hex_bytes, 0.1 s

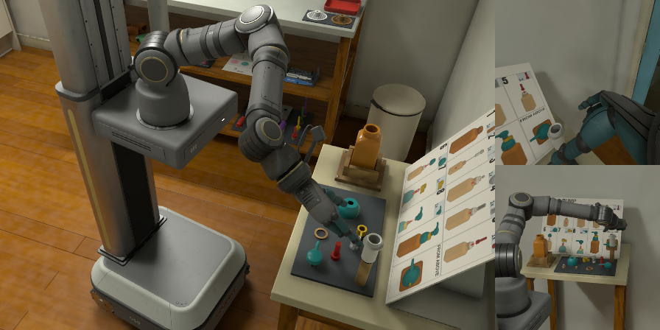R 199 622 532, 74 66 10, 13 0 -99, 56, tips 13 -8 104, 13 85 105, 5 37 63. Base. Camera 812, 2 68 74, 100 -3 0

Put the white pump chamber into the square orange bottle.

80581E8808008008008528018288018027C8801800800800800800800
